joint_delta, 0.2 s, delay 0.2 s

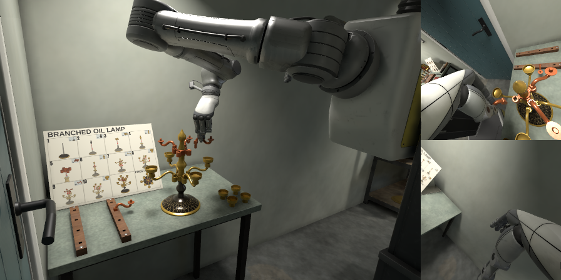R joints 77 72 -50 110 -103 80 -140, 585 -207 488, 0 -6 -100, 96 28 -2, 104, tips 9 -10 133, 25 112 135, 7 113 135, -11 113 131. L joints 83 68 -89 124 105 -97 -150, 490 300 290, 8 -11 -99, 75 -65 13, 0, tips 17 -40 134, 17 -59 135, 7 -48 68, -11 -46 60. Torso joints 807. Base. Camera -319 668 543, 86 -43 -28, -43 -90 5

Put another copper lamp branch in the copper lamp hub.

Rt500500500i500500500r500500500 L486519502482470514454500t500485495i503514494m500500500r500501500 B500500500
